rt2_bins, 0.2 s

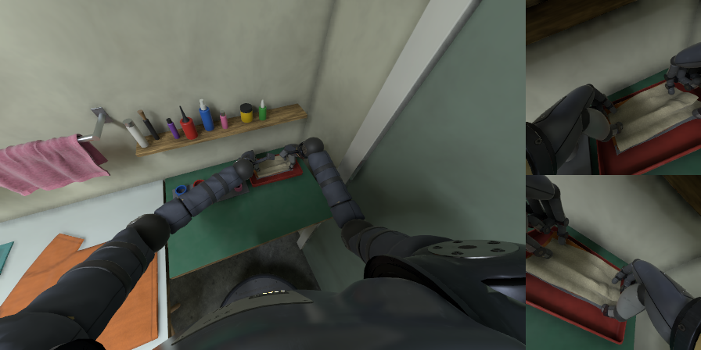R 614 -252 22, 0 7 -100, 100 7 1, 30, tips 15 15 124, 15 77 125, 6 43 74, -10 40 66, -21 39 60. L 622 -109 31, 16 -34 -93, -99 -6 -14, 10, tips 15 -29 124, 15 -65 126, 7 -44 74, -10 -40 66, -22 -39 60. Base. Camera 121 -17 652, 58 -14 -81, -23 -97 0

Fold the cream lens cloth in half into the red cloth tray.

0 130 128 128 128 128 128 153 128 128 128 128 129 128 128 128 128 128 128 128 128 128 128 128 128 128 128 128 128 229 128 128 128 128 128 128 128 128 128 128 128 128 128 128 128 128 128 128
